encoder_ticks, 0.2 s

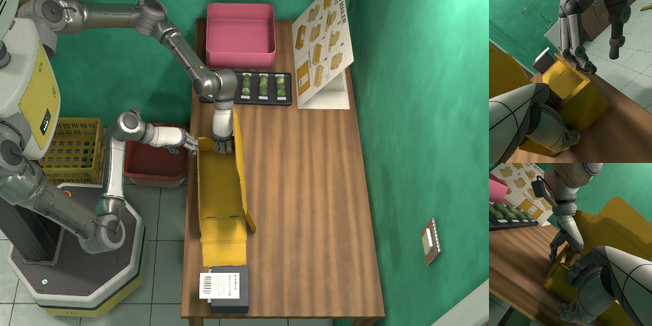R joints 32 12 -80 110 -23 -95 83, 482 81 868, 32 2 -95, 95 7 32, 37, tips 14 24 135, 25 77 135, 6 79 136, -11 77 131. L joints 43 45 -56 98 83 -53 -46, 605 129 826, 9 -5 -99, -1 100 -5, 5, tips 17 -40 134, 25 -62 135, 7 -60 134, -12 -60 130. Torso joints 783. Base. Camera 668 -899 2418, 1 52 -85, 100 4 4
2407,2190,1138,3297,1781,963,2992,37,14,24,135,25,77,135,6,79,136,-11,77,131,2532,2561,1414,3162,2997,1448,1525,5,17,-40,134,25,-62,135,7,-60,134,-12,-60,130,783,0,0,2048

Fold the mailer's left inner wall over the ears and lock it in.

2424,2181,1151,3327,1803,928,2971,38,14,24,135,25,76,135,7,81,136,-11,77,131,2532,2562,1415,3164,2998,1448,1526,0,13,-54,129,24,-57,133,6,-54,130,-12,-60,130,783,0,0,2048
